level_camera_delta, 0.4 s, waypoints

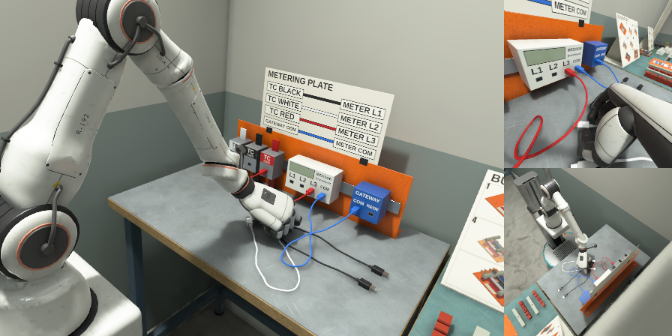R 112 597 899, 10 91 41, 97 1 -25, 10, tips 25 44 154, 25 90 157, 8 62 106, -14 57 94, -31 56 85. Base. Camera 596, 3 42 91, 100 -8 0

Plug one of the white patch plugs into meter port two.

R499500500500500497492t500504500i501492500m500500500r500500499l500500500 B500500500
